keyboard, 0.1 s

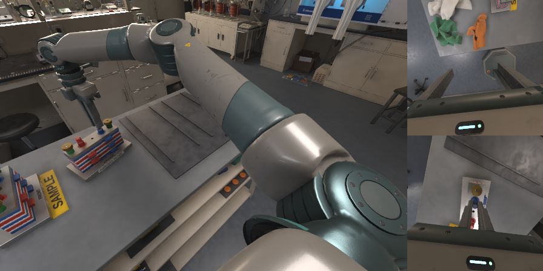R -396 417 521, 0 100 0, 86 0 -51, 15. L -500 190 -102, 1 100 0, 73 -1 69, 128. Base. Head -43 42. Camera 570, 0 68 74, 100 0 0

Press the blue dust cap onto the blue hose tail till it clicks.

R> f5 x8
